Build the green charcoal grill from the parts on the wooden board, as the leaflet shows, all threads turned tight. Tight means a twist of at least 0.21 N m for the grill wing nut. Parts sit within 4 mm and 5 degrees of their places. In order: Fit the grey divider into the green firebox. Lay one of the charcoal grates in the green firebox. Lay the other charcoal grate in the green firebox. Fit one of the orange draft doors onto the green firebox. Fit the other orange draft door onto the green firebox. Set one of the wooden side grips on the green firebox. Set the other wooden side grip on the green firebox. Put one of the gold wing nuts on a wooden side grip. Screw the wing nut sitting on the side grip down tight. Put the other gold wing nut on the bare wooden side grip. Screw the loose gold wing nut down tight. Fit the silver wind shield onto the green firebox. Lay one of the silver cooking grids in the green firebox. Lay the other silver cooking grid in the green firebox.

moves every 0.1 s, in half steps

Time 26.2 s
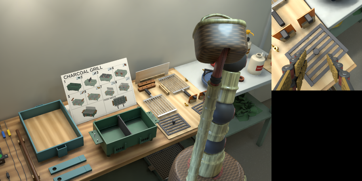C538 R630820635502591541600500495049e611680539

hold
hold
hold
R500510504500498500480
R499522510
R499534516
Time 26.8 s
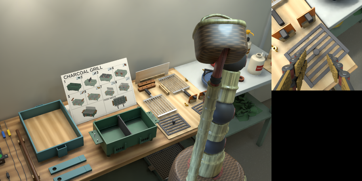C538 R630823636502591541600500496048e612681541

R499538518
R499534516502500500500
R499526510
hold
R500502498
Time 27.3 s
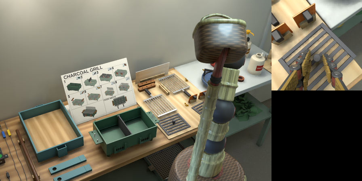C538 R630831639502591542600500495029e614685549

hold
R500498498500500500472
hold
hold
hold
hold
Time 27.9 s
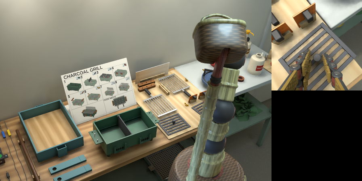C538 R630831639502591542600500496029e614685549

hold
hold
hold
hold
hold
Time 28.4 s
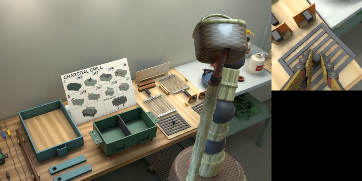C538 R630831639502591542600500496017e614685549

hold
hold
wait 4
R498496498
hold
hold
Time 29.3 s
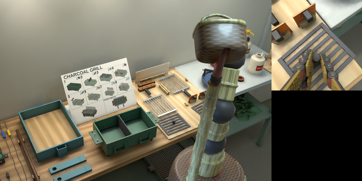C538 R630831639502591542600499496017e614685550

R494480494
R487466485500498502500
R466450468
R443442445502498500500
R420440427502496500500
